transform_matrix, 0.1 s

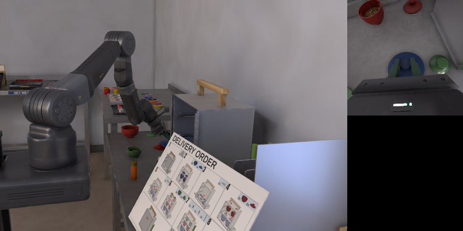R 582 431 806, 66 -3 -75, -15 -98 -9, 28. Base. Camera 167 -1004 1306, 27 93 -24, 96 -28 3
matrix: 0.735 -0.153 0.661 0.582 -0.177 -0.984 -0.031 0.431 0.655 -0.095 -0.750 0.806; gripper: 0.028
base: 0.000 0.000 0.000

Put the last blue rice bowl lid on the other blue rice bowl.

matrix: 0.730 -0.153 0.666 0.582 -0.177 -0.984 -0.031 0.430 0.660 -0.095 -0.745 0.816; gripper: 0.000
